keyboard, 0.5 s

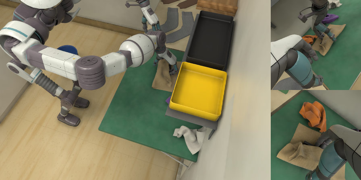R 162 1083 906, -23 97 9, 92 25 -31, 90, tips 21 3 153, 30 113 154, 6 114 154. L 82 981 1108, 1 100 -1, -71 1 70, 49, tips 22 -23 153, 30 -93 155, 6 -93 155. Base. Camera 1918, -1 83 56, 100 1 0

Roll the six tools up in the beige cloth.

R> a14 w2
